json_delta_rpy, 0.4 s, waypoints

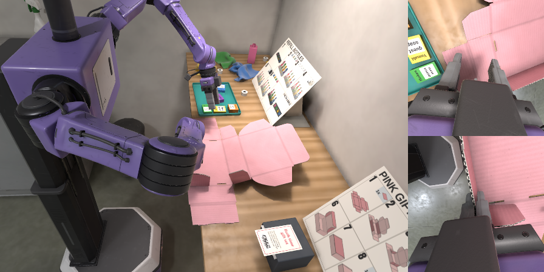R 374 -76 899, -1 12 -99, 100 5 0, 7. L 492 229 978, 25 -30 -92, -41 -89 19, 50. Base. Camera 341 -711 1632, 10 74 -66, 100 -6 7

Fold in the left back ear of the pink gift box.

{"right": {"position": {"x": 0.1, "y": -0.2, "z": -0.3}, "grip": 0.00}, "left": {"position": {"x": 51.8, "y": 39.0, "z": -12.4}, "rotation": {"roll": -15.2, "pitch": 7.1, "yaw": 25.9}}}
